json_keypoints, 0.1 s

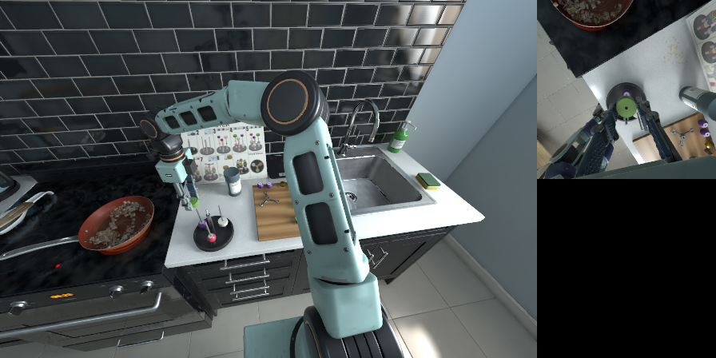R 470 325 184, -1 0 -100, 98 -22 0, 39. Base. Camera 3 124 670, 74 -11 -67, -14 -99 0
{"arm": {"points": [470.2, 325.2, 303.9, 440.6, 331.3, 184.0, 498.6, 318.4, 183.7]}, "base": [0.0, 0.0, 0.000]}

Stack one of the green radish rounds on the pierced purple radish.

{"arm": {"points": [470.2, 335.2, 303.9, 443.4, 341.9, 183.9, 497.1, 329.9, 183.8]}, "base": [-0.1, -0.1, 0.000]}
